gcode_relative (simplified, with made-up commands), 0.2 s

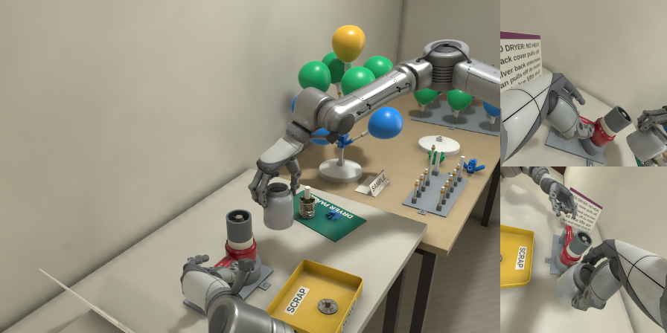R 665 -64 170, -1 0 -100, 49 87 -1, 67, tips 12 9 134, 26 91 135, 7 93 135, -11 46 60. L 644 187 152, 32 -89 -34, -94 -34 0, 30, tips 13 -19 134, 16 -82 135, 7 -47 81, -11 -43 72. Base. Camera 158 702 735, 54 -70 -46, -80 -59 -4

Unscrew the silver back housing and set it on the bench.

T1 G91 G1 X-0.4 Y0.4 Z-40.4 A0.0 B-0.4 C-7.9 S51.9
T1 M100 (thumb) 0.0 -1.0 0.0
T2 G91 G1 X0.0 Y0.0 Z0.0 A0.0 B0.0 C0.0 S29.8
